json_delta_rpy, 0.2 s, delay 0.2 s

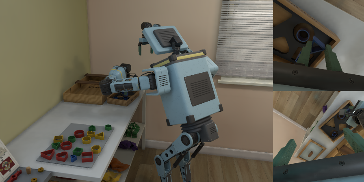R 432 20 411, 0 0 -100, 0 100 0, 110. L 460 202 99, -1 0 -100, -79 61 1, 30. Base. Camera -1164 1330 841, 75 -57 -35, -60 -80 1

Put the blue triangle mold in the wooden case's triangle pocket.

{"left": {"position": {"x": 24.8, "y": -34.7, "z": -4.6}, "rotation": {"roll": -0.1, "pitch": 0.1, "yaw": 2.7}, "grip": 0.22}}
